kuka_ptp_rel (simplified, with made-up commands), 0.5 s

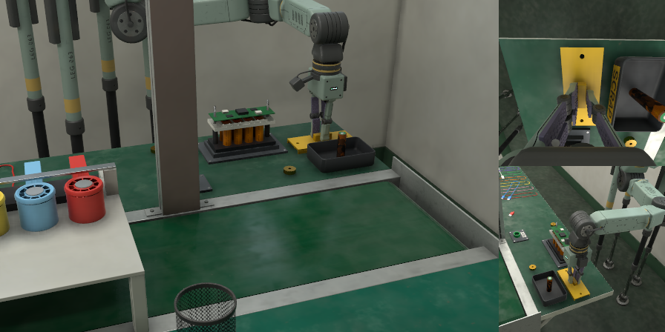R joints -52 97 88 81 84 92 86, 807 116 33, 0 0 -100, 91 -42 0, 13. Torso joints 546. Camera 1673 -971 633, -64 63 -45, 70 72 1

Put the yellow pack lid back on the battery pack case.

PTP_REL {A1 0.83, A2 5.48, A3 -4.21, A4 -2.06, A5 -4.52, A6 5.33, A7 0.09}
GRIP(8.1)
